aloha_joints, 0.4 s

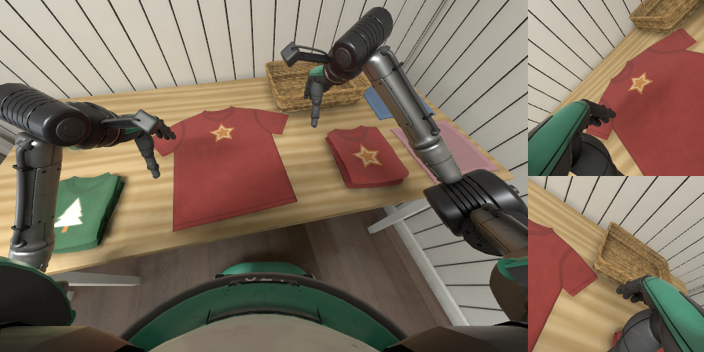R joints 52 31 -37 112 30 -98 43, 536 -130 184, 0 0 -100, 100 0 0, 96, tips 15 -12 123, 21 106 124, 4 106 125, -13 107 122, -28 104 102. L joints 9 36 3 143 32 -102 27, 397 245 160, 0 0 -100, -100 0 0, 96, tips 15 12 123, 21 -106 124, 4 -106 125, -13 -107 122, -28 -104 102. Torso joints 256. Base. Head 0 52. Camera 121 0 495, 53 0 -85, 0 -100 0
[0.152, 0.622, 0.058, 2.500, 0.551, -1.784, 0.465, 1.00, 0.015, 0.012, 0.123, 0.021, -0.106, 0.124, 0.004, -0.106, 0.125, -0.013, -0.107, 0.122, -0.028, -0.104, 0.102, 0.905, 0.541, -0.643, 1.954, 0.525, -1.714, 0.743, 1.00, 0.015, -0.012, 0.123, 0.021, 0.106, 0.124, 0.004, 0.106, 0.125, -0.013, 0.107, 0.122, -0.028, 0.104, 0.102, 0.256, 0.000, 0.000, 0.000, -0.001, 0.900]

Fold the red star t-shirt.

[0.148, 0.622, 0.063, 2.499, 0.553, -1.782, 0.463, 1.00, 0.015, 0.012, 0.123, 0.021, -0.106, 0.124, 0.004, -0.106, 0.125, -0.013, -0.107, 0.122, -0.028, -0.104, 0.102, 0.906, 0.539, -0.646, 1.954, 0.523, -1.716, 0.744, 1.00, 0.015, -0.012, 0.123, 0.021, 0.106, 0.124, 0.004, 0.106, 0.125, -0.013, 0.107, 0.122, -0.028, 0.104, 0.102, 0.256, 0.014, -0.001, -0.220, 0.001, 0.900]
